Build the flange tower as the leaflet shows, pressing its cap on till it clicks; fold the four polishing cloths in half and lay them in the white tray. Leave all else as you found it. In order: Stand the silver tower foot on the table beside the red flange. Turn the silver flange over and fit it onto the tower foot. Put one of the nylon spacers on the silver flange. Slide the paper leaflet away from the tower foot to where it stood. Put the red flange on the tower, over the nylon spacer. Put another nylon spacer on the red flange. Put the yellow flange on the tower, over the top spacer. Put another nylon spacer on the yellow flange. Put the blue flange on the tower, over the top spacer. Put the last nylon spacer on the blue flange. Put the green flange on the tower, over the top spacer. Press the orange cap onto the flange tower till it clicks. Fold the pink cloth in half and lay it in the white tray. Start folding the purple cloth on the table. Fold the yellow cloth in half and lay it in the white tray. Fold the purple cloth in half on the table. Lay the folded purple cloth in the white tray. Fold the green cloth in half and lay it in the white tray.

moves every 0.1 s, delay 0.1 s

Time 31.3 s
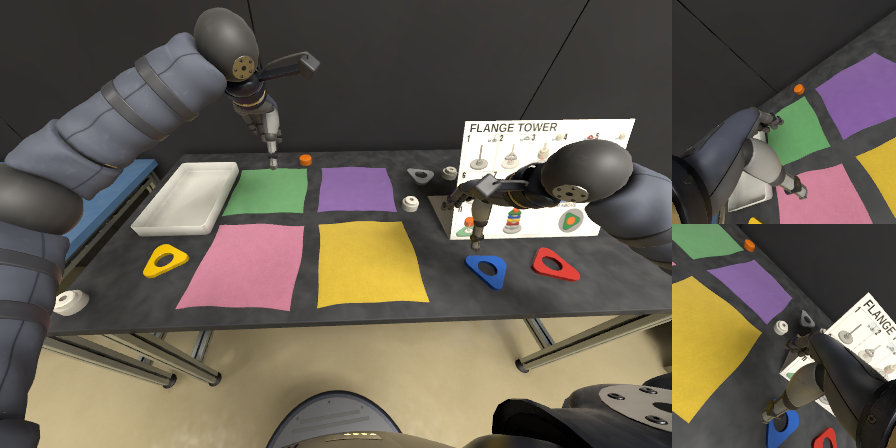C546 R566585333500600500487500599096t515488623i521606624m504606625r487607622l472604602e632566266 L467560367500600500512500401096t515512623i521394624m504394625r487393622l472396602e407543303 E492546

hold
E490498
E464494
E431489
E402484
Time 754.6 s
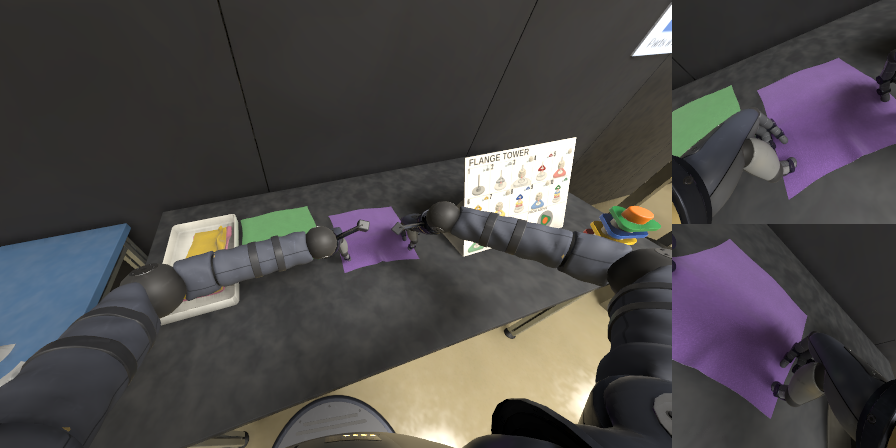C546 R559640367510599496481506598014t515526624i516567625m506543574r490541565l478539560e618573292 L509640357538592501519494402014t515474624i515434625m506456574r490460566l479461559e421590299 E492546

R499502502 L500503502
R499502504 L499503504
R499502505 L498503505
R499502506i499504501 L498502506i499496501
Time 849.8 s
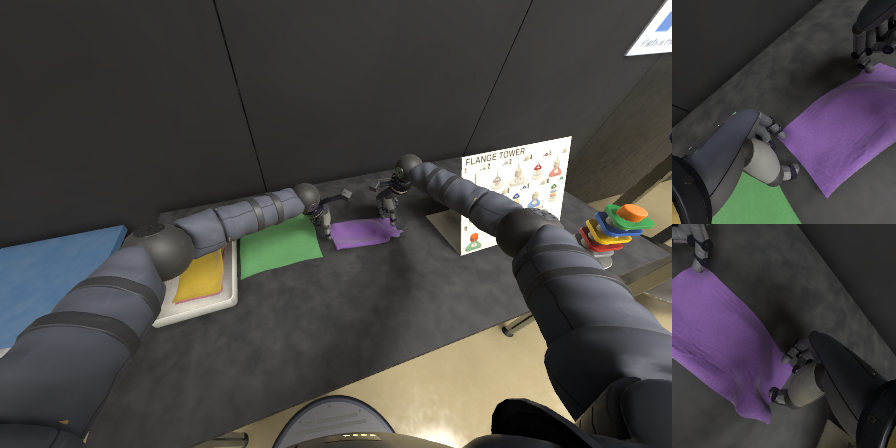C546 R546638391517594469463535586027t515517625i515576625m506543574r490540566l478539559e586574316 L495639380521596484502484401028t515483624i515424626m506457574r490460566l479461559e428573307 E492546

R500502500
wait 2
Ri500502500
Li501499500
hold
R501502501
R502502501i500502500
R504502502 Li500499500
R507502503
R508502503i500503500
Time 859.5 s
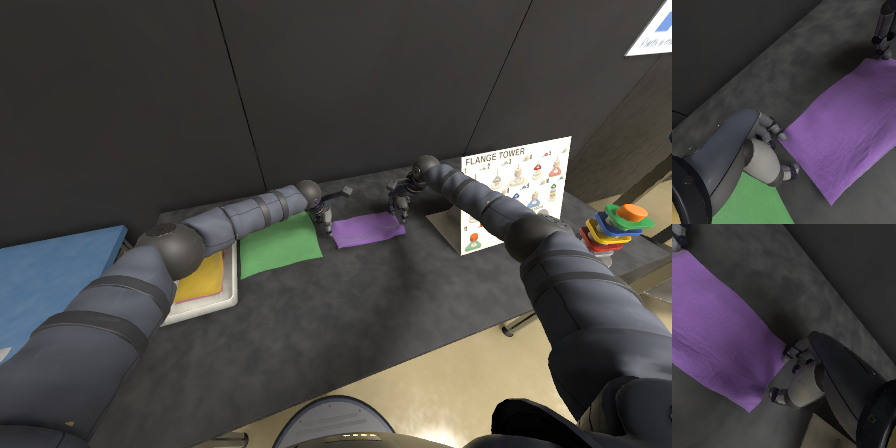C546 R557639396514596476462528588028t515517625i515577626m506543574r490540566l478539559e590576314 L496640383521596484502483401026t515483624i515428625m506457574r490460566l479461559e432574308 E492546

Li499487500
L500503501i499487500
Li499487500
Ri500499500 Li499488501
Li499488501
R500499500 L499501501i499488501
R500495501 L499497502
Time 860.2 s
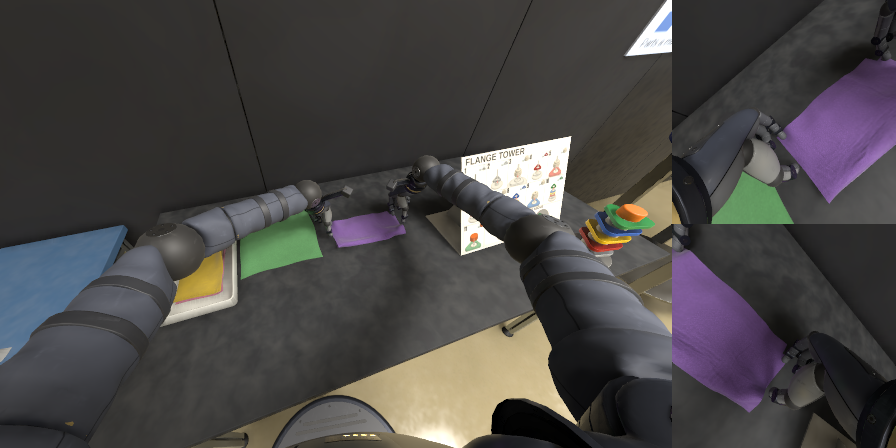C546 R557639396514596476462528588027t515517625i515577625m506543574r490540566l478539559e590576314 L496639383522596484502483401028t515483624i515424625m506457574r490460566l479461559e432574308 E492546

R500491500501500500500 L500493501
R499488498 L502489498500499500500
R500489493504501500500 L505489491503496498500i500506500
R500493487507503501500 L508494485505493497500i501510499
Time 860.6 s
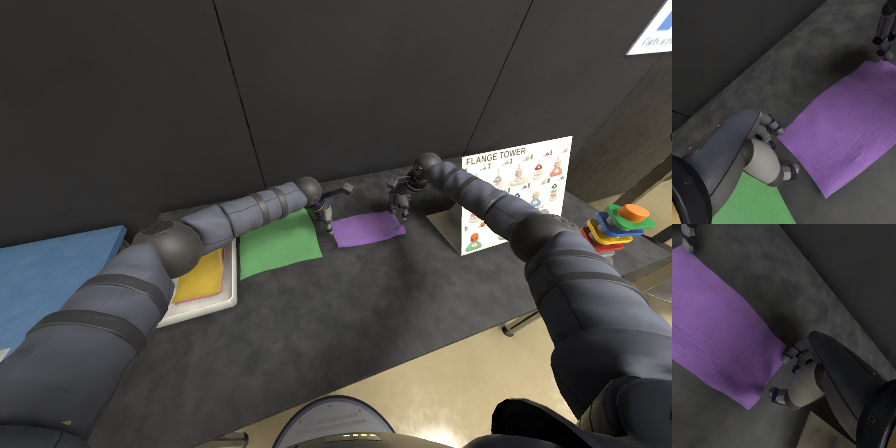C546 R557635395514596476462527588027t515517625i515576626m506543574r490540566l478539559e592575313 L496637382522596484503483402033t515483624i514413626m506457574r490460566l479461559e431572308 E492546

R500499483508503502500 L510498482505492496500
R500501483508503502500 L512499481506492496500
R500500483508503501500 L512499481506492496500i500502500e491503497
R499500483508503501500 L512500481506492496500e494504497
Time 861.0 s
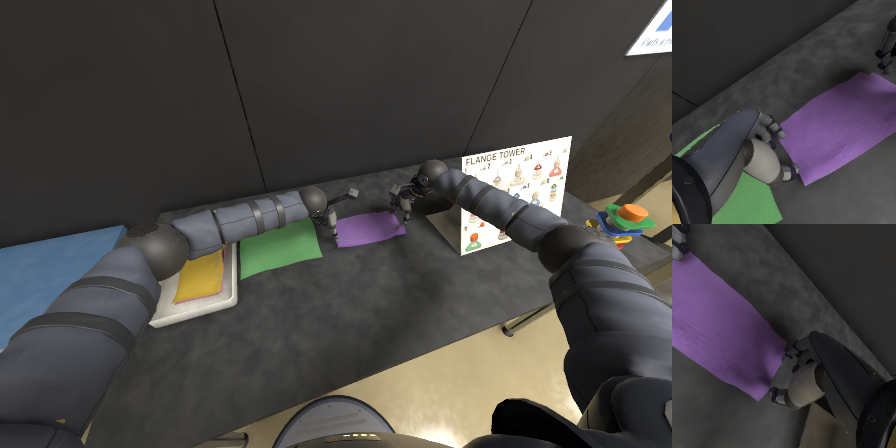C546 R557634389511599487466516593027t515517625i515576626m506543574r490540566l478539559e602576306 L501635376528596495513491401028t515483624i515423625m506457574r490460566l479461559e425573307 E492546

R499500482508503502500 L511499481506492495500e496507497
R499500483508503502500 L512500481506492495500
R499503487507502501500 L509502486504493497500
R499507492504501501500 L506506492502496498500
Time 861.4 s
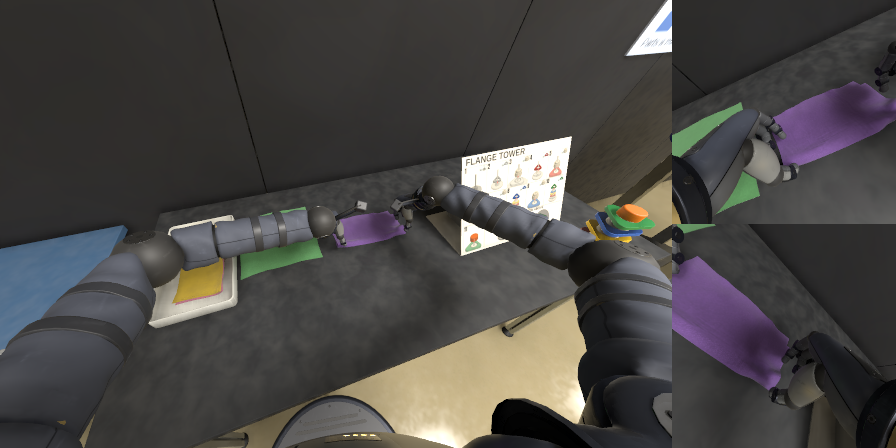C546 R556634382509600499470504595027t515517625i515576626m506543574r490540566l478539559e611577298 L506635368534594507525499403028t515483624i515424625m506457574r490460566l479461559e423576305 E492546

R500510496 L502510497
R500512499 L501513498
R500511500 L500510500
R500508500 L500508500
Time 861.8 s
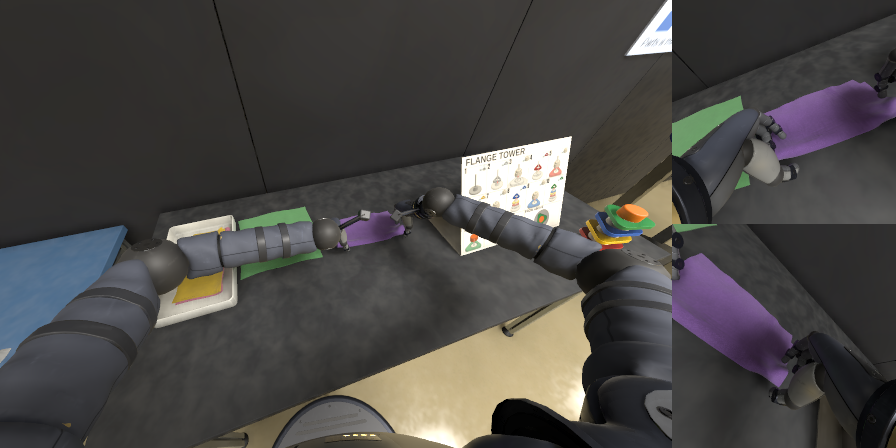C546 R556638380508600503471500596027t515517625i515576626m506543574r490540566l478539559e612578296 L507638366536593510528500404028t515483624i515424625m506457574r490460566l479461559e424580304 E492546

R500504500
hold
hold
hold
hold
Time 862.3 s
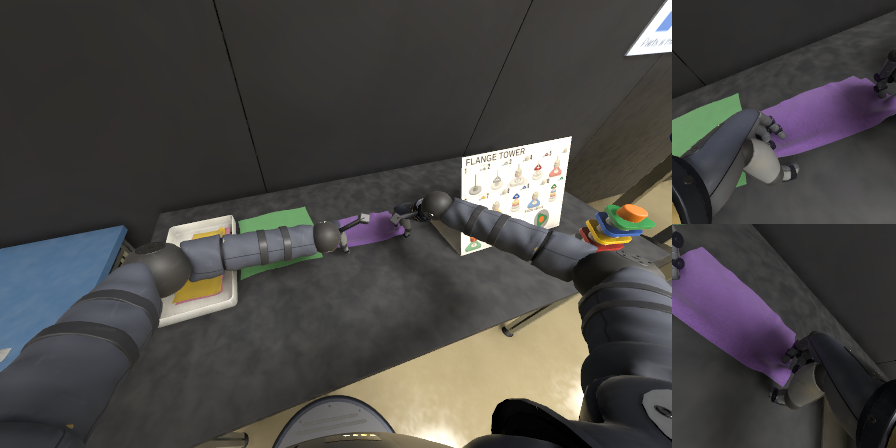C546 R556640380508600503471500596027t515517625i515576626m506543574r490540566l478539559e612579296 L507640366536593510528500404028t515483624i515424625m506457574r490460566l479461559e425581304 E492546

hold
R499499499
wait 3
L500501500
R500501500 L500502500
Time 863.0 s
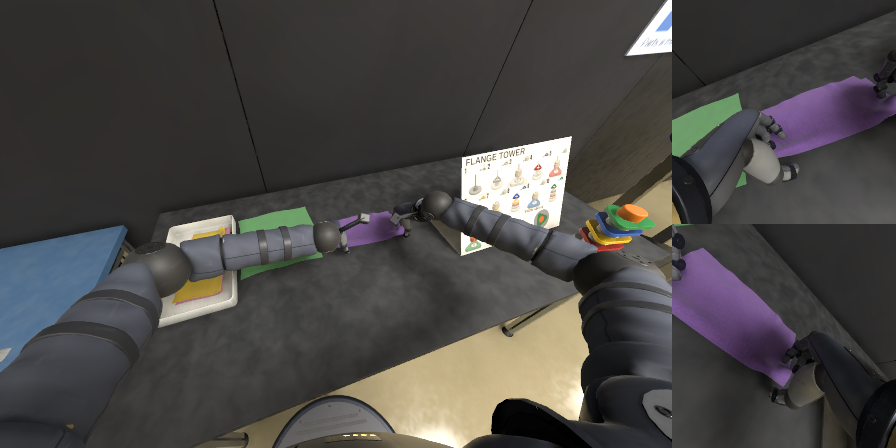C546 R556640380508600503471500596027t515517625i515576626m506543574r490540566l478539559e612579296 L507640366536593510528500404028t515483624i515424625m506457574r490460566l479461559e425581304 E492546

R500502500 L500503499
L500504499
R500502500
Ri500501500
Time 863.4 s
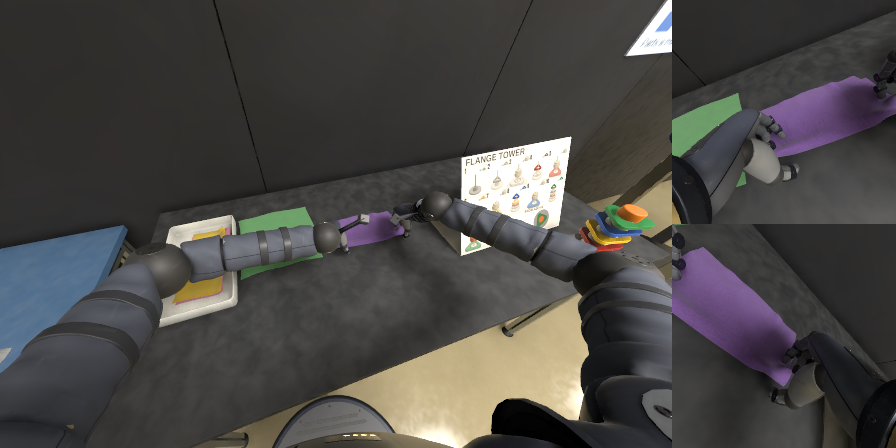C546 R556641380508600503471500596027t515517625i515576626m506543574r490540566l478539559e612580296 L507641366536593511528500404027t515483624i515424625m506457574r490460566l479461559e425581304 E492546

R500502501 L499504501500499500500
R500503500 L499504503
L498504506
L498504508t499499500
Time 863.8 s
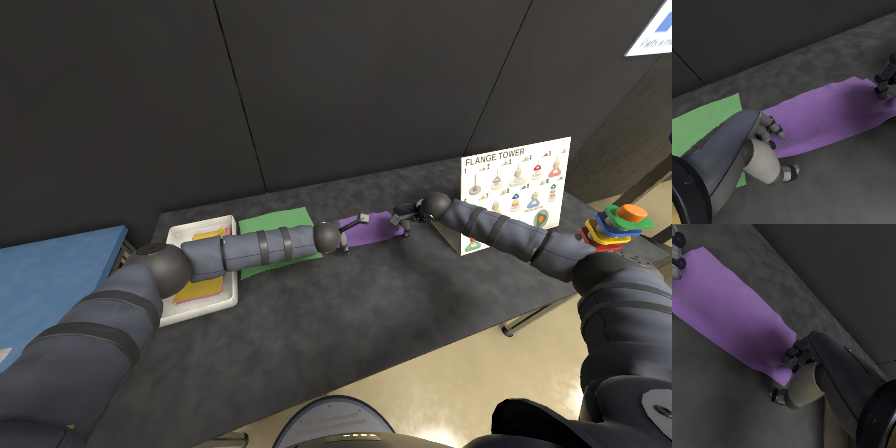C546 R556641381508600503471499596027t515517625i515576625m506543574r490540566l478539559e612580296 L507641367536593511529500404029t515484624i515425625m506457574r490460566l479461559e425582304 E492546

R500503501 L497504509i499498501
L497504508t499494500
L497504506t499493500i499497501
R500504501 Lt499493500i499495500
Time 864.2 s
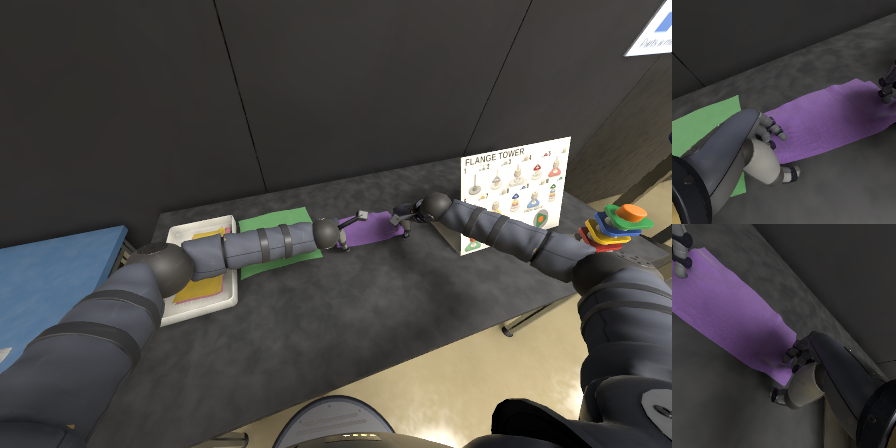C546 R556641381508600503471499596027t515517625i515576625m506543574r490540566l478539559e612580296 L507641370536593511528500404029t515486625i515427625m506457574r490460566l479461559e425581304 E492546

Li499494500
Rt500502500i500499500 Li499498500
Rt500506500i500495500 Lt500493499i500504500
Li500505500
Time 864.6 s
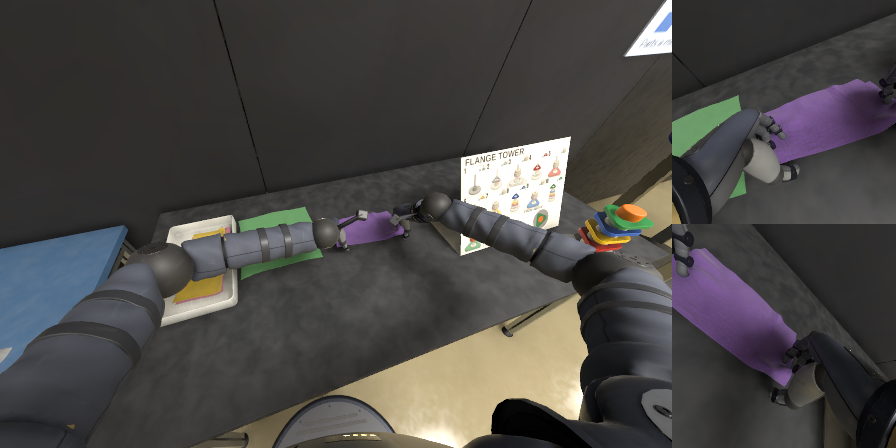C546 R556641381508600503471499596027t515517625i515576625m506543574r490540566l478539559e611580296 L507641370536593511528500404029t515484625i515425625m506457574r490460566l479461559e425581305 E492546

L498504502i500506500
Rt500506500i500495500 Lt499496500i500505500
R501503499t500507499i500494500 Li500506500
Lt500497501i500506500
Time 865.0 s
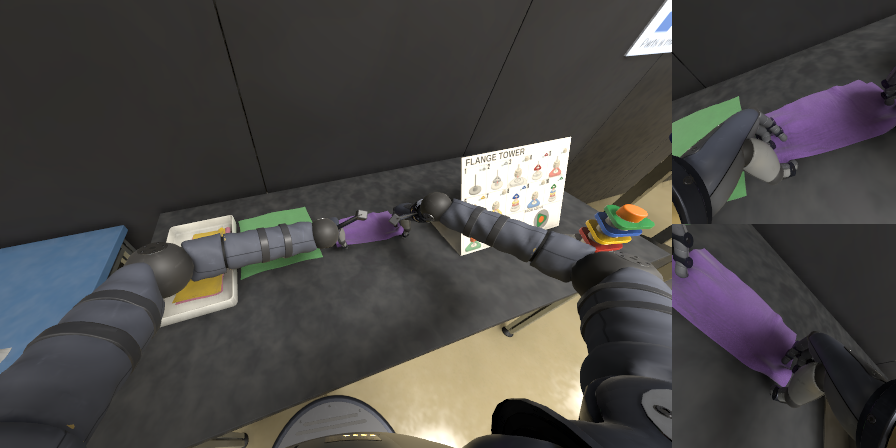C546 R556641381508600503471499596022t515522625i515574626m506543574r490540566l478539559e611580296 L506641370536593511529501404020t515478624i515428626m506457574r490460566l479461559e425581304 E492546

Rt500506500i500493500 Lt500496500i500507499
Ri500493499 Lt500495500i500508499
Rt500503500i501492499 Lt499494500i500507500
Rt500505500i501492500 Li500505500
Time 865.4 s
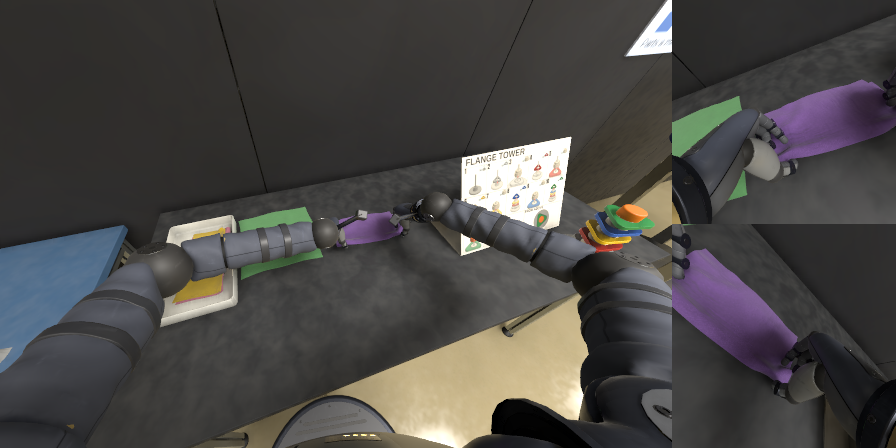C546 R556641381508600503471499596013t515529625i514571626m506543574r490540566l478539559e612580296 L506641370536593511529500404016t516476625i515435625m506457574r490460566l479461559e425581304 E492546

R501503500t500505500i501494500 Lt499493500i500506500
Rt500504500i501493500 Lt499492499i501508499
Rt500505500i501491499 L500504501t499491499
Rt500505499i501491499 Lt500490499i501506500
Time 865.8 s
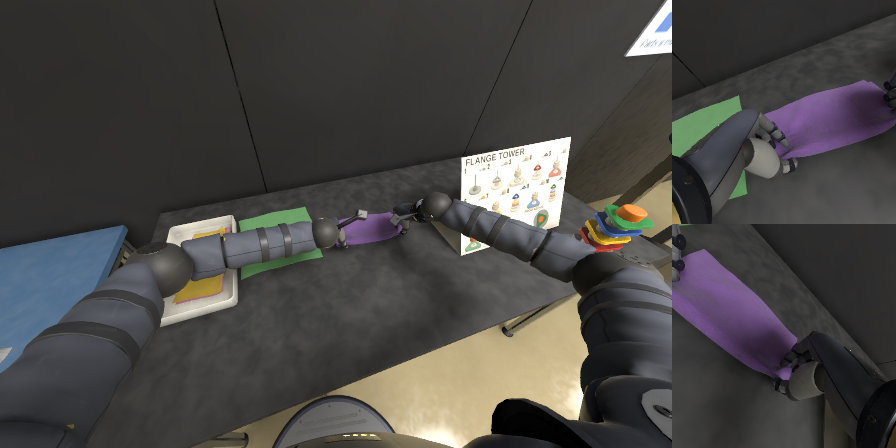C546 R556641381508600503471499596006t515533625i515567626m506543574r490540566l478539559e612580296 L506641370536593511529500404010t516474625i516441626m506457574r490460566l479461559e425581304 E492546

Rt500505500i501491499 Li500505500
Rt500505500i501493500 Lt500490499i500505500
R500504500 Lt500490499i501506499
Rt500505499i500499499 Lt499489499i501506499
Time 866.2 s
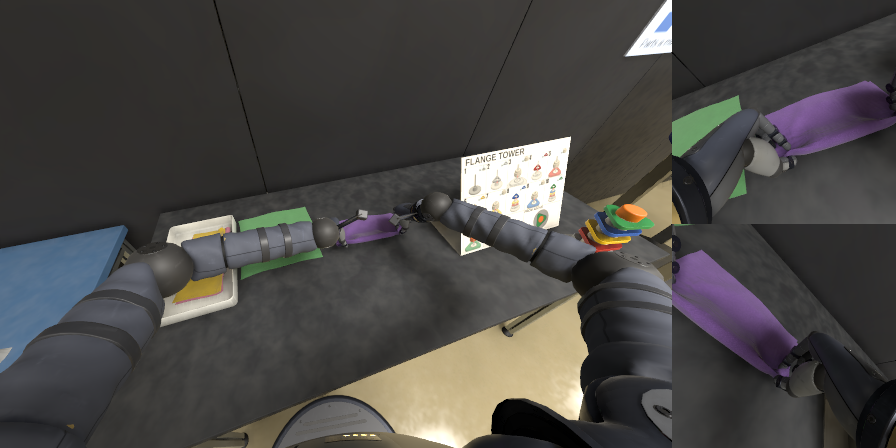C546 R556641381508600503471499596000t515538625i516560627m506543574r490540566l478539559e612580296 L507641370536593510529500404004t516471626i516447626m506457574r490460566l479461559e425581304 E492546

R501505500t500507500 Lt499489498i501505498
Lt499489498
R501504500 L498504503t499487498
Rt500507497i501492498 Lt500488497i501504499
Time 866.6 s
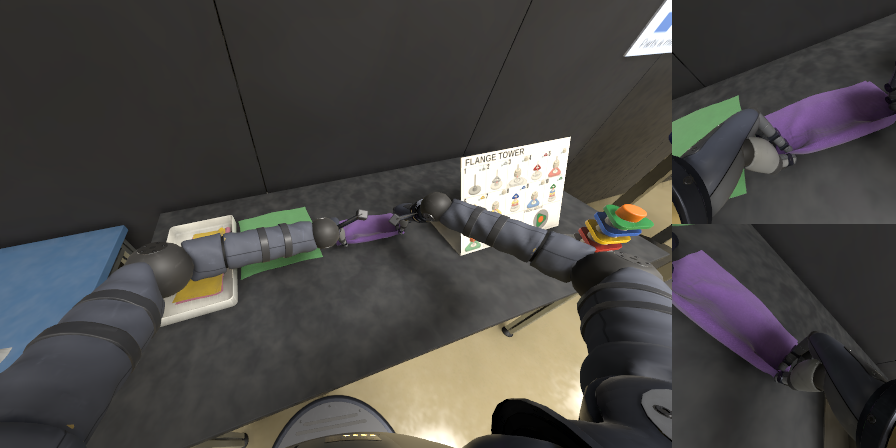C546 R556641381508600503471499596000t515542626i516560626m506543574r490540566l478539559e612580296 L507641370536593511529500404000t516468626i517453624m506457574r490460566l479461559e425581305 E492546

Rt501515494i502484495m500500498r500500498l501500498 Lt500479494i502512495m500500498r500500498l500500498
Rt502523491i504478492m500500497r500500497 Lt502471489i504520490m500500497r500500497
Rt503525490i504478491m500500497l501501497 Lt502470488i504522488m500500497l501500497
Rm500500497r500500497 Li504522489m500500497r500500497
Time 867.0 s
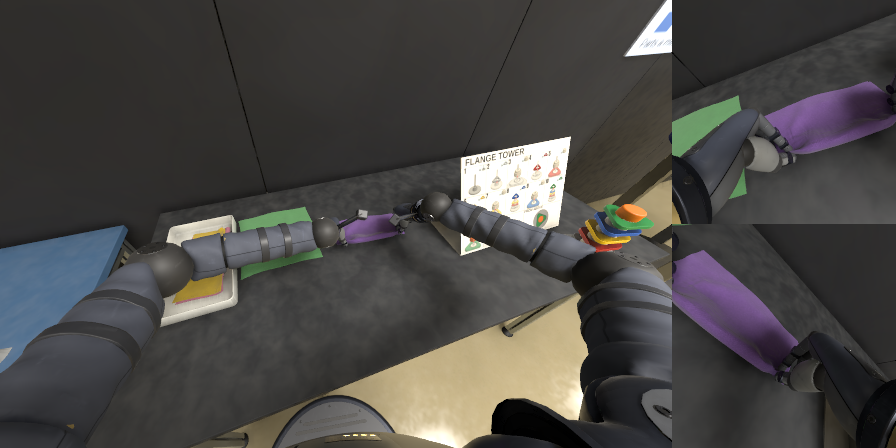C546 R556641381508600503471499596000t515543625i517557625m506543572r490540564l479539557e612580296 L507641370536593511529500404000t516466626i517452625m506456572r490460564l478461558e425581305 E492546

Rm500500497r500500497l501500498 L498505502m500500497r500500497l501499498
R500503501i503477491m500500497l500500498 Lm500500497l501500498
Rm500500497r500500497l500500498 Lm500500497r500500497l500500498
Rt502525490m500500497l500500498 Lm500500497l500500498
